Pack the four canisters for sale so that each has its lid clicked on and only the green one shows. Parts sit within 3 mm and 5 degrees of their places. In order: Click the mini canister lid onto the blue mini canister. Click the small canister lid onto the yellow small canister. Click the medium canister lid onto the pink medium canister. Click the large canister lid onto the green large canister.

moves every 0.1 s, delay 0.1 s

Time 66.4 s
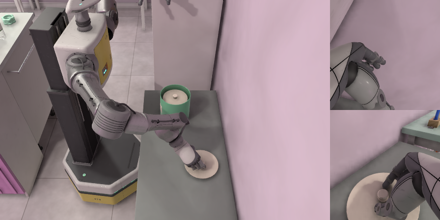C546 R541777434553583520535500406020t514525634i516576636m507547580r489543571e456678408 L490646552519526405402504481104t509510633i525388635m506387635r489387631e427632675

Rt501505500i501493499
Rt500504500i500493499
Rt500503500
Rt500504499i500496499
Rt501515495i502486495m500500498r500500498
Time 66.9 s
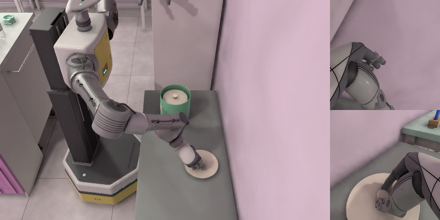C546 R541777434553583520535500406009t515532634i516568636m507547580r489543571e456678408 L490646552519526405402504481104t509510633i525388635m506387635r489387631e427632675

Rt502524491i504477491m500500496r500500497
Rt502523492r500500497
Rt502523492m500500497r500500497
Rt502522492i504478492m500500497r500500497
Rt502522492m500500497r500500497
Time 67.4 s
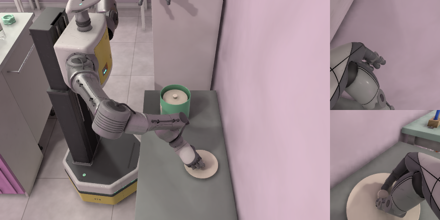C546 R541777434553583520535500406006t516534634i517567635m507547575r489544567e456678408 L490646552519526405402504481104t509510633i525388635m506387635r489387631e427632675

Rt502522492m500500497r500500497
Rt501521493i503479492m500500497r500501497
Rt502520493m500500497r500501497
R498498500t502520493m500500497r500501497
Rt501520494i503480493m500501497r500501498
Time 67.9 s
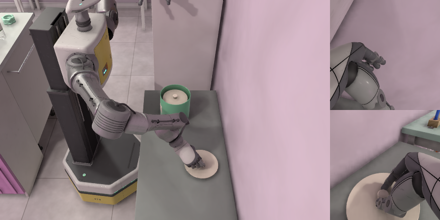C546 R541777434553583520535500406006t516534634i517567635m507547571r489545563e456678408 L490646552519526405402504481104t509510633i525388635m506387635r489387631e427632675

Rt501519494
Rt501519494r500502499
Rt501519494i502481493m500501499
R500493501t502526490i503475489
R500482501t502527489i504473488
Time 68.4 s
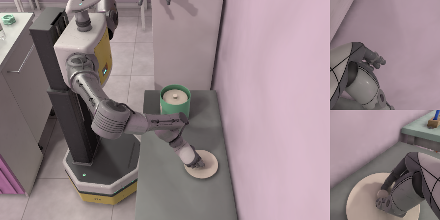C546 R540776434553583520535500406007t516534634i517567635m507548568r489547560e456678408 L490646552519526405402504481104t509510633i525388635m506387635r489387631e427632675

R499468501t503529489i505472489
R498455503500499500500t503529489
R497448507500498500500t502528489i502472488e479474498
R495445513500498500500t503528489e480474500
R493448521500498500500t503528489e484477502
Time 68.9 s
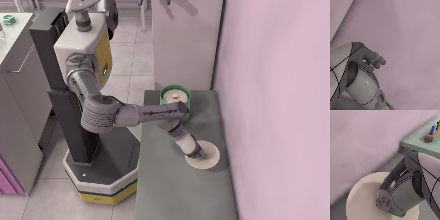C546 R540757436553583520536500407007t516535634i520567636m507549567r489547560e448669407 L490646551519526405402504481104t509510633i525388635m506387635r489387631e427632675

R490452529500498500500t503528489
R487460537500498500500t503528489
R484468545500498500500t503528489
R482477550500498501500t504528489
R482484553500498501500t504528489e525484518
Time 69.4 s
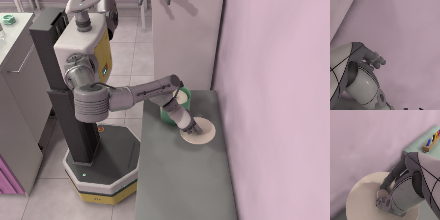C546 R534737453552583522539500408007t516535634i520567636m507549567r489547560e444660409 L490646552519526405402504481104t509510633i525388635m506387635r489387631e427632675

R481489554500498500500t504528489e531485522
R480493554500498500500t504528489e535486526
R480494555500498500500e539488531
R480495555e542488536
R480496555500498500500e543489542
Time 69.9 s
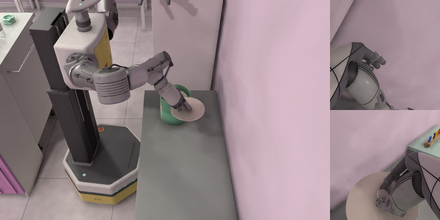C546 R524732480551583523542499409007t516535634i520567636m507549567r489547560e459652420 L490646552519526405402504481104t509510633i525388635m506387635r489387631e427632675

R480497555e543489547
R481499553e542493550
R482502549501498501500e536497550
R485507539
R490511525500498500500
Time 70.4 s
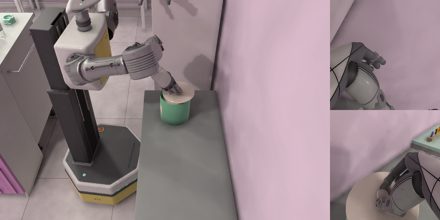C546 R515732506550583524544500410007t516535634i520567636m507549567r489547560e480648444 L490646552519526405402504481104t509510633i525388635m506387635r489387631e427632675

R494510512
hold
R498501500
hold
hold
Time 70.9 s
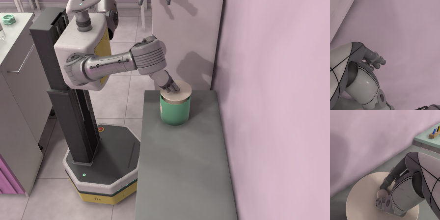C546 R513735511550583525545499411007t516535634i520567636m507549567r489547560e487650453 L490646552519526405402504481104t509510633i525388635m506387635r489387631e427632675

hold
Rt507528489
R499500498t507528489
Rt507528489
Rt507528488
Rt507528488
R499499500t508528489
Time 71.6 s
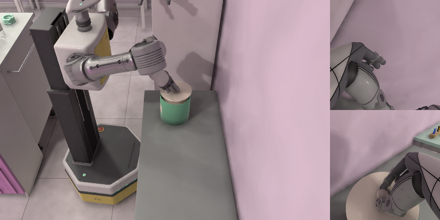C546 R513736511550583525545500411007t516535634i520567636m507549567r489547560e487650453 L490646552519526405402504481104t509510633i525388635m506387635r489387631e427632675

R499500500t508527489
R497502500t508528489
R496505499t508528489
R497507499t508528489
R498507499t508528489
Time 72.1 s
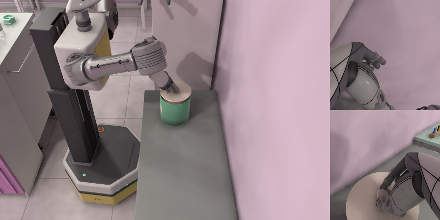C546 R513737511550583525545500411006t516535634i520567636m507549567r489547560e487651453 L490646552519526405402504481104t509510633i525388635m506387635r489387631e427632675

R499506499t508528489
R499505499t509528489
R499504500t509528489
R498505500t509528489
R498508500t509528489
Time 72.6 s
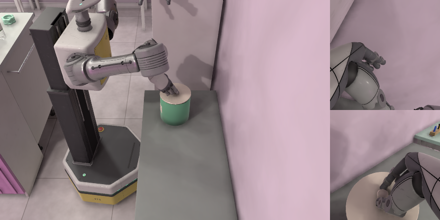C546 R513740511550583525545500411006t516535634i520567636m507549567r489547560e489653454 L490646552519526405402504481104t509510633i525388635m506387635r489387631e427632675

R498511500t509527489i502471487
R499515499t509527489
R499519499t502526490
R499519498t502525490
Rt502524491
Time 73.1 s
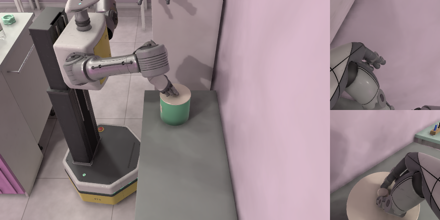C546 R512742511552582525545499411005t517538633i519570636m507549567r489547560e491655455 L489646553519526405402504481104t509510633i525388635m506387635r489387631e427631675

R500519498t502524491
Rt502524491
R500517498t502524491i503469487
R500511498t502522492i503471488
R500503498t502521492i503472489
R499499498t502521492
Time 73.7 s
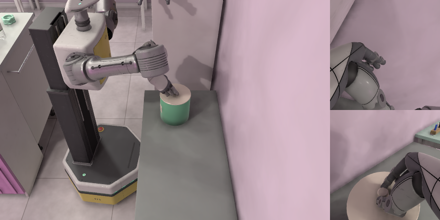C546 R513742511551582526545500411005t516537633i518569636m507549567r489547560e490655454 L490647552519526405402504481104t509510633i525388635m506387635r489387631e427632674

R498497499500500501500t501517494i501480493
R498496500t500505499i490495498e498494501
Rt500499500i490507501
Rt499497500i496507501
Ri498507501
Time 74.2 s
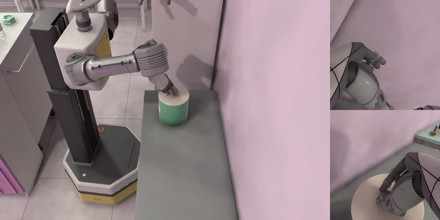C546 R513740511550583526545500411002t517538633i519564634m507549567r489547560e489653454 L490646552519526405402504481104t509510633i525388635m506387635r489387631e427632675

Rt499497500
R499500499t499496500i499504500m500500501
Rt499494501m500499506r500498505
Rt499494501i499503500r500497507
Rt499496501m500500506r500497507
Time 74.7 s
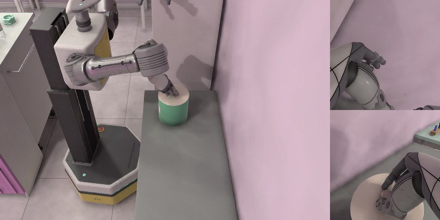C546 R512741511550583525545500411012t516532633i517572635m507548569r489546561e489653454 L490646552519526405402504481104t509510633i525388635m506387635r489387631e427632675

R499498499t499496501i499502500m500499506r500499506
R499490499t499494500i500505500m500499505
R498479499t499492500i500508500m500499504r500500503
R495466499t499492500i500508500m500500502
R489458498t500499500i499500500m500500502
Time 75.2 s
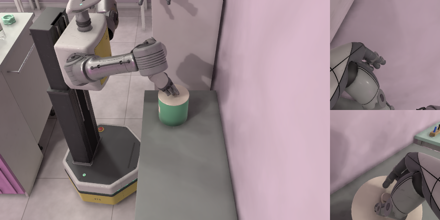C546 R512737511550583525545500411022t514524634i517578635m507547578r489544570e487651453 L490646552519526405402504481104t509510633i525388635m506387635r489387631e427632675

R477458495t500498500i500501500
R466462493t499496500i500504500e471471490
R465473493t498492500i500509500e471466500
R475484495t498490500i500510500e470461510
Rt498489500i500511500e480474511
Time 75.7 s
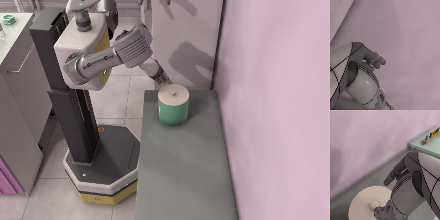C546 R501718508550583526545500411033t513517634i516585635m507547580r489543571e473635448 L490646552519526405402504481104t509510633i525388635m506387635r489387631e427632675

hold
Ri500504500
hold
hold
hold
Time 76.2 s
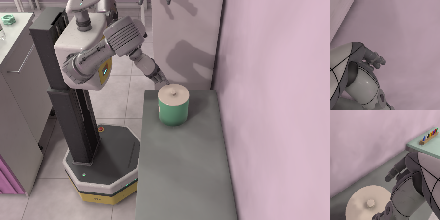C546 R498717508550583525545500411049t511506634i516596635m507547580r489543571e468628451 L490646552519526405402504481104t509510633i525388635m506387635r489387631e427632675

R498499500
hold
hold
hold
hold
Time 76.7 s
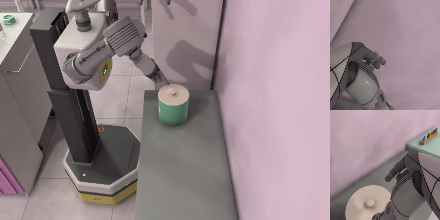C546 R498717508550583525545500411049t511506634i516596635m507547580r489543571e468628451 L490646552519526405402504481104t509510633i525388635m506387635r489387631e427632675

hold
hold
hold
hold
hold
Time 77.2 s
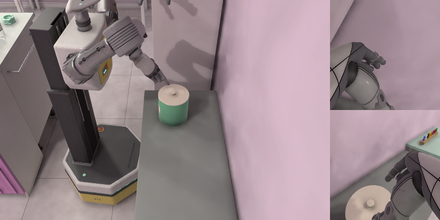C546 R498717508550583525545500411049t511506634i516596635m507547580r489543571e468628451 L490646552519526405402504481104t509510633i525388635m506387635r489387631e427632675

done
